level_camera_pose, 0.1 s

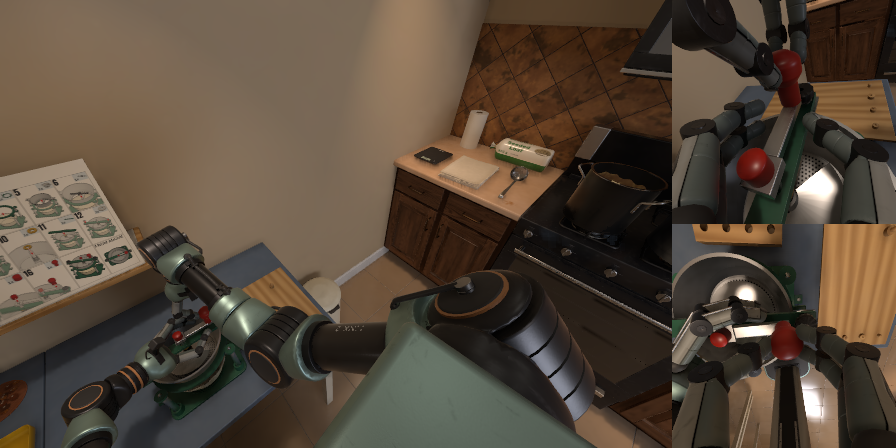R -347 606 365, 0 100 0, 76 0 65, 22, tips 0 -19 145, 12 19 146, -12 20 147. L -368 654 345, 39 32 86, 81 33 -49, 36, tips 0 27 145, 12 -26 147, -12 -26 147. Base. Head -48 40. Camera 863, 0 64 76, 100 0 0
R413651341500600500576500565022t500500500i500500500m500500500 L408664336539532586581533451036t500500500i500500500m500500500 B500500500 E500500

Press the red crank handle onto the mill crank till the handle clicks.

R413651341500600500576500565007t500529485i500478491m500475489 L407664339540532586581533451036
